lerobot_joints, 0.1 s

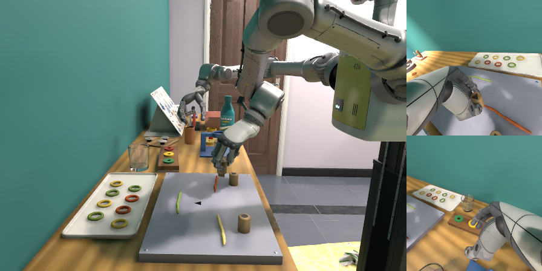R joints 51 80 -52 115 86 -48 51, 622 -287 173, -19 46 -87, 98 13 -14, 53, tips 13 16 134, 26 85 135, 7 85 135, -11 43 71. L joints 105 42 -108 121 -121 80 -20, 533 105 116, 20 -22 -95, -69 -72 2, 22, tips 15 -31 134, 26 -69 135, 7 -68 135, -11 -47 60. Torso joints 738. Camera 617 952 417, -3 -97 -25, -100 2 2
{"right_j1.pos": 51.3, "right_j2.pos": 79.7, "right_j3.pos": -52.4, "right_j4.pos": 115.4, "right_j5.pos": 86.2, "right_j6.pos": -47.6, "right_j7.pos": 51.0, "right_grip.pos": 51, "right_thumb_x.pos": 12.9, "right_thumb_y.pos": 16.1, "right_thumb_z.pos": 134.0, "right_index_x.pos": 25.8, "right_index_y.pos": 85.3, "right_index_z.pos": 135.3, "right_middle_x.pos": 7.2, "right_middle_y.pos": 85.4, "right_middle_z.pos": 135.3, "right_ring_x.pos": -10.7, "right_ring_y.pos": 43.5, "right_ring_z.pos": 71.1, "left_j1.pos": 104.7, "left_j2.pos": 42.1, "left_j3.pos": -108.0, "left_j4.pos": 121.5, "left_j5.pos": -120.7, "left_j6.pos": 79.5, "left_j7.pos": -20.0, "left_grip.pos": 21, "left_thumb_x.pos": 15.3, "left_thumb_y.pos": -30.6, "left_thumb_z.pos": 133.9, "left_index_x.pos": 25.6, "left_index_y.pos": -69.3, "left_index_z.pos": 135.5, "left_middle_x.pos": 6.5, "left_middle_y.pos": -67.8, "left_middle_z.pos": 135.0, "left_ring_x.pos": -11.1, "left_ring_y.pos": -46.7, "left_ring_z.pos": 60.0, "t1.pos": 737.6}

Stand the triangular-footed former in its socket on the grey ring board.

{"right_j1.pos": 51.4, "right_j2.pos": 79.6, "right_j3.pos": -52.4, "right_j4.pos": 115.4, "right_j5.pos": 86.2, "right_j6.pos": -47.6, "right_j7.pos": 51.0, "right_grip.pos": 51, "right_thumb_x.pos": 13.1, "right_thumb_y.pos": 16.3, "right_thumb_z.pos": 134.0, "right_index_x.pos": 25.5, "right_index_y.pos": 85.4, "right_index_z.pos": 135.3, "right_middle_x.pos": 7.2, "right_middle_y.pos": 85.5, "right_middle_z.pos": 135.2, "right_ring_x.pos": -11.0, "right_ring_y.pos": 43.3, "right_ring_z.pos": 71.3, "left_j1.pos": 103.8, "left_j2.pos": 49.3, "left_j3.pos": -112.3, "left_j4.pos": 121.8, "left_j5.pos": -126.8, "left_j6.pos": 73.4, "left_j7.pos": -24.9, "left_grip.pos": 7, "left_thumb_x.pos": 16.3, "left_thumb_y.pos": -50.1, "left_thumb_z.pos": 128.3, "left_index_x.pos": 23.9, "left_index_y.pos": -58.4, "left_index_z.pos": 132.4, "left_middle_x.pos": 5.9, "left_middle_y.pos": -59.2, "left_middle_z.pos": 131.8, "left_ring_x.pos": -11.0, "left_ring_y.pos": -46.6, "left_ring_z.pos": 60.3, "t1.pos": 737.7}
